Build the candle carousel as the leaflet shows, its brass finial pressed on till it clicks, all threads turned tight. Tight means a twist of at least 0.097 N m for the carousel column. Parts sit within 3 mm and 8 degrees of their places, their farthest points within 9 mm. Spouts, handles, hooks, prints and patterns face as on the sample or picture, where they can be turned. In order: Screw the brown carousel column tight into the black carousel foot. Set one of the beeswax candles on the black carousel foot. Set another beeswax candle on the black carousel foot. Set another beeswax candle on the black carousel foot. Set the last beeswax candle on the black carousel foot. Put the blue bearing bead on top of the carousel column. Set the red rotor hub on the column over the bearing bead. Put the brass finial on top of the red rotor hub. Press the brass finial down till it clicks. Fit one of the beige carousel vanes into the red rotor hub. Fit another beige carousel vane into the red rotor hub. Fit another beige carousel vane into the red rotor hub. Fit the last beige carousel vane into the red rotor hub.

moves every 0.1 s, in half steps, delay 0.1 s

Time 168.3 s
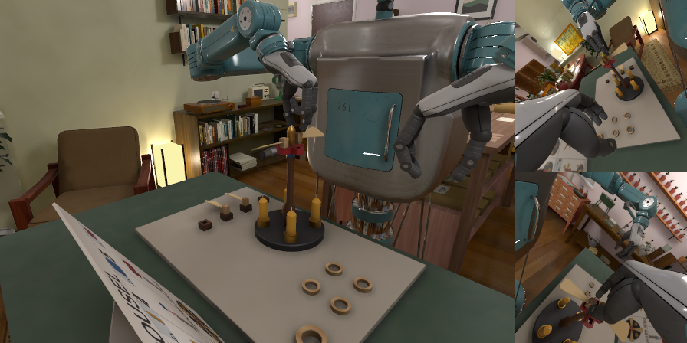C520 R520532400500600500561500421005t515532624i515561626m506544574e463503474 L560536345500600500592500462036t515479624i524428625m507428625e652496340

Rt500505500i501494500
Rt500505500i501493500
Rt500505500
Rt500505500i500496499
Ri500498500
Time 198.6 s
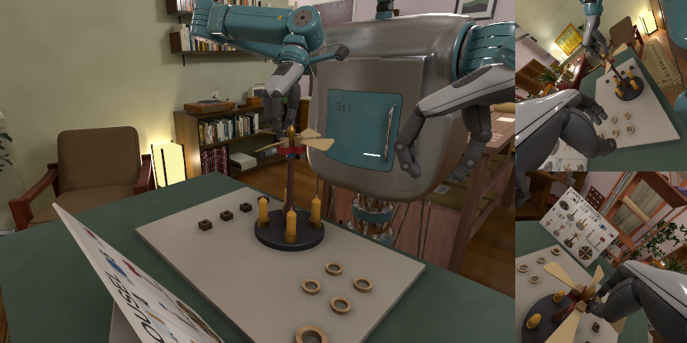C520 R512536400503600496431500427001t516534624i519556626m507545563e470480465 L560536345500600500592500462036t515479624i524428625m507428625e652496340

R505528504i501477489
R502524503
Ri503478490
hold
hold
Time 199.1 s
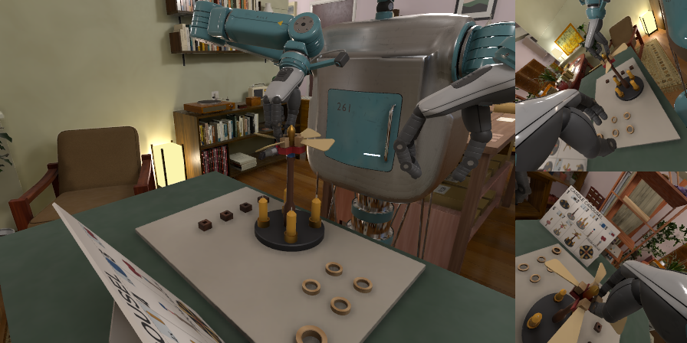C520 R512539400503600496432499427001t515534624i516556626m507545563e470480464 L560536345500600500592500462036t515479624i524428625m507428625e652496340

R502504503t503519493i503480492m500500499
R502496503t503516494i502483493
R501496502502504499500t502514495i502485494
R500498500502508499500t501513496i502486495
R500498500500510500500t501512497i502488496
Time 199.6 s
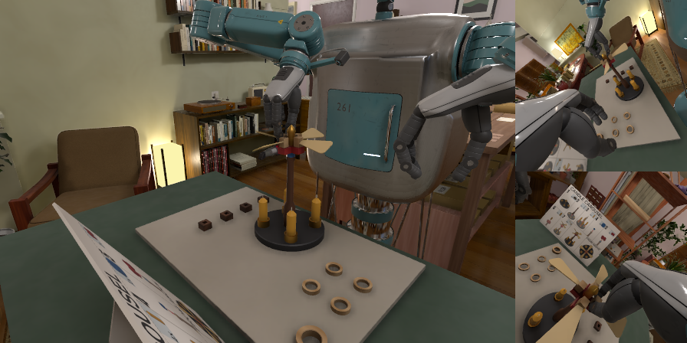C520 R513538400504600497430500429002t516534624i516556626m507545562e470480463 L560536345500600500592500462036t515479624i524428625m507428625e652496340

R500500500500510500500t501511497
Ri502489496
Rt501511497
Rt501510497i502490497
hold
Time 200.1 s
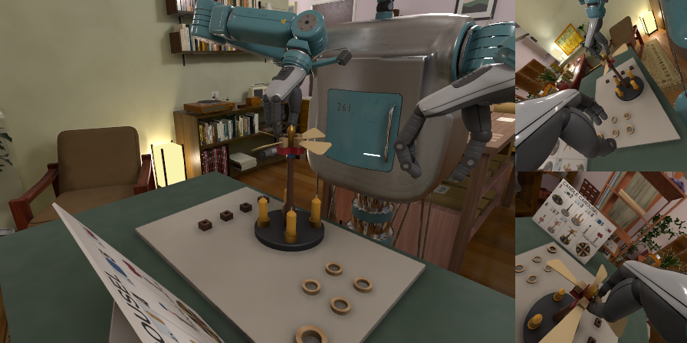C520 R513538400504600497426501432002t516533624i516556626m507545562e471480462 L560536345500600500592500462036t515479624i524428625m507428625e652496340

hold
hold
R499500498500494500500
R498500497500488500500
R499500498500490500500
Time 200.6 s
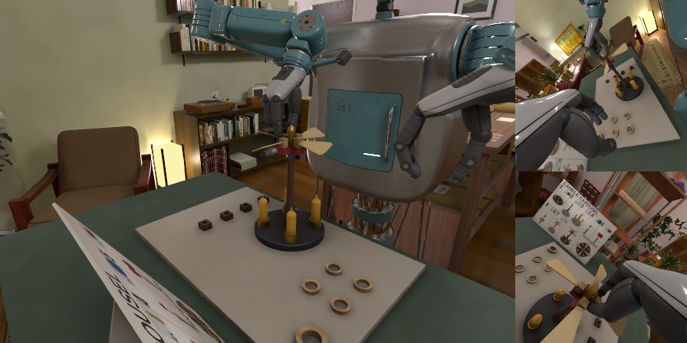C520 R513538400504600497428501430002t516533624i517557626m507545562e471480463 L560536345500600500592500462036t515479624i524428625m507428625e652496340

hold
R500500500
hold
hold
Rt500505499i500495499
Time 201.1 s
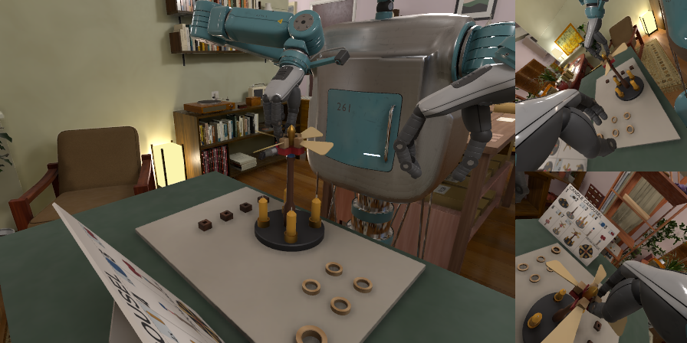C520 R512538400504600497431501428002t516533624i517557626m507545562e470480464 L560536345500600500592500462036t515479624i524428625m507428625e652496340

Rt499500500i500499500
Rt500499500i500501500
Rt500498500i500501500
Rt501498500i500502500
Rt501497500i500503500
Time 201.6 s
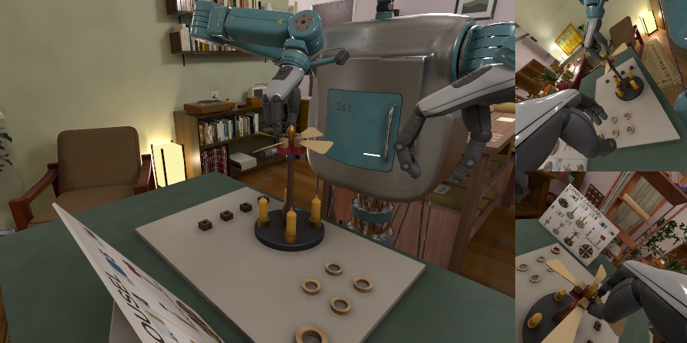C520 R512538400504600497431501428006t516531625i516559627m507545562e470480464 L560536345500600500592500462036t515479624i524428625m507428625e652496340

Rt500493500i499510499m500499504
Rt499488500i499514499
Rt499484500i499517499m500499508
Rt499489500
Rt500495500i500507500m499500506
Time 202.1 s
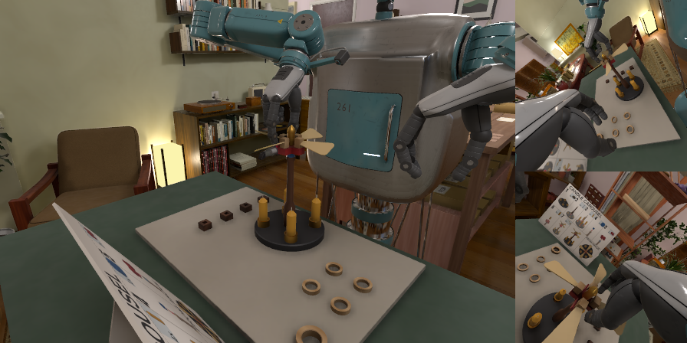C520 R512538400504600497431501428030t515515625i515577625m507543570e470480464 L560536345500600500592500462036t515479624i524428625m507428625e652496340

Rm499500504
Ri500501500
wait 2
R500498500
R500490500
R500474500
